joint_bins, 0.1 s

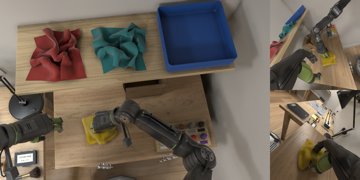R joints 49 33 -54 95 79 -72 -39, 461 -69 54, 1 0 -100, 9 100 0, 42, tips 15 18 124, 23 75 126, 6 75 125, -10 40 66, -21 39 59. L joints 73 42 -52 110 90 -81 -5, 446 94 264, 2 -2 -100, -36 93 -2, 42, tips 15 -18 124, 23 -76 126, 6 -75 125, -10 -40 66, -21 -39 59. Torso joints 469. Base. Camera 277 -144 1044, 31 -8 -95, -22 -98 1

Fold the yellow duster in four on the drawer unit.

131 127 128 127 130 125 127 113 128 128 128 128 128 128 128 128 128 128 128 128 128 128 128 125 127 124 126 129 131 119 112 128 128 128 128 128 128 128 128 128 128 128 128 128 128 128 128 128 128 128
